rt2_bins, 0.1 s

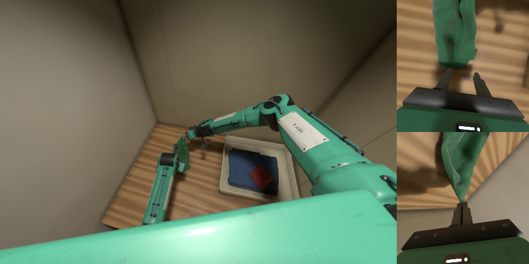R 692 -9 146, 32 66 -68, -52 72 46, 2. L 509 47 92, 23 -12 -97, -45 -90 1, 53. Base. Head -9 52. Camera 131 -12 905, 61 -9 -79, -15 -99 0

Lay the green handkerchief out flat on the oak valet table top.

0 128 128 128 128 128 128 246 134 125 122 131 135 133 136 128 128 128 128 128
